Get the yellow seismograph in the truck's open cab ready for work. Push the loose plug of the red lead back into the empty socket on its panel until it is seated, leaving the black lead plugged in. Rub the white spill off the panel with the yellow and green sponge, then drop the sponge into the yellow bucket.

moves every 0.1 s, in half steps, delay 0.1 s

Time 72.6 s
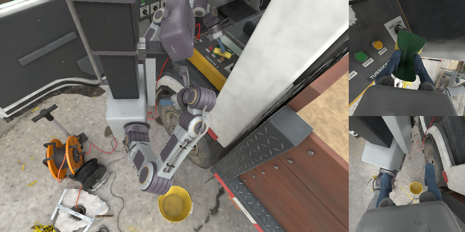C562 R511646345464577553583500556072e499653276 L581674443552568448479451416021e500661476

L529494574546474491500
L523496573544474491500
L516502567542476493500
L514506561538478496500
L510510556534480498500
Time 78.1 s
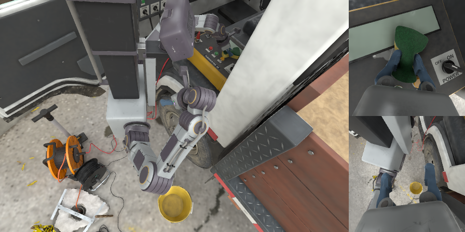C562 R511646346464577553583500556072e499653276 L600694461564577503505500400021e508659467

L454506567
L445508586
L442508592
L449508585
L460508571
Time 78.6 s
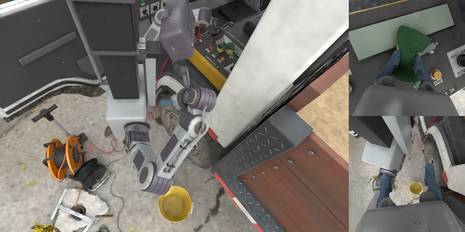C562 R511645345464577553583500556072e499653276 L592694473565576502504499400021e501661475

L488506535
L520506493
L553506453
L575506421
L590506400
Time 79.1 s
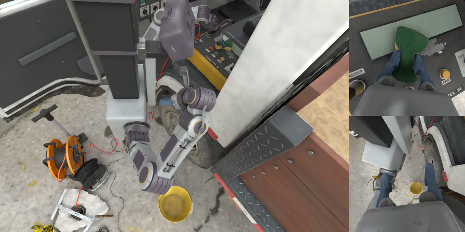C562 R511646346464577553583500556072e499653276 L593694476564577503504500400021e500661476

L591508390
L584508398
L567508416
L531506458
L494506504
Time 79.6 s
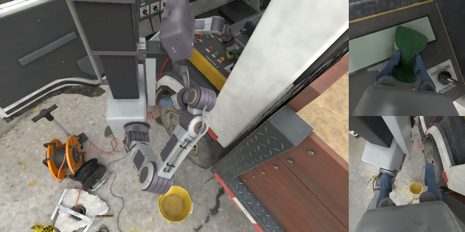C562 R511646346464577553583500556072e499653276 L608694459564577503504500400021e515660460

L457506551
L431506583
L412508602
L407508608
L412508596
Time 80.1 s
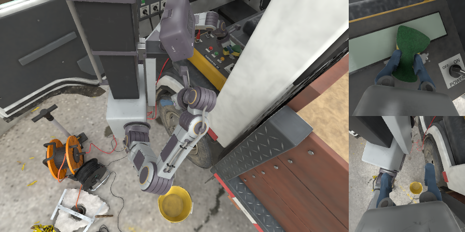C562 R511645345464577553583500556072e499653276 L600694469565576502504500400021e509660468

L425508577
L458508531
L493508484
L528508438
L552506404
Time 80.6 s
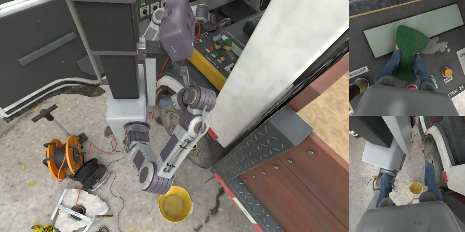C562 R511646346464577553583500556072e499653276 L590694478564576503504500400021e498662478

L569506385
L574506379
L569508387
L558508404
L540508433
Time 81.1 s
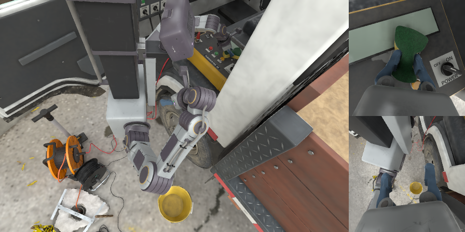C562 R511646346464577553583500556072e499653276 L602694459564577503505500400021e510659466

L524506460
hold
hold
hold
hold
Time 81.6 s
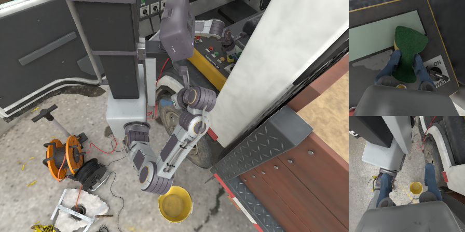C562 R511646346464577553583500556072e499653276 L606694452564577503504500400021e514659459

hold
hold
L485506517
L466506538
L446506570
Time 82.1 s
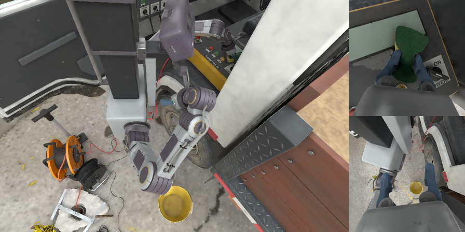C562 R511645345464577553583500556072e499653276 L606694453564577503504500400021e514659460

L428506595
L419506613
L417508618
L427508607
L444508590
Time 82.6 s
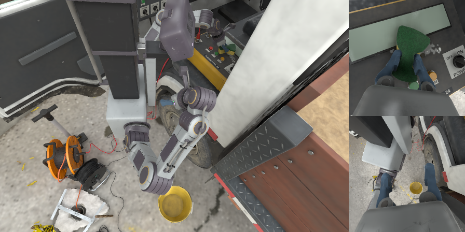C562 R511645345464577553583500556072e499653276 L593694471565576502504500400021e503660474

L477508546
L514508499
L549508455
L575506423
L590506402
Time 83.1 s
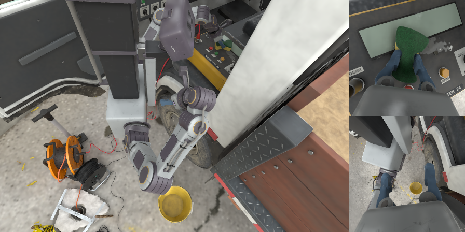C562 R511646346464577553583500556072e499653276 L592694475564577503504500400021e499661477

L595508392
L586508400
L571506417
L535506460
L496506506
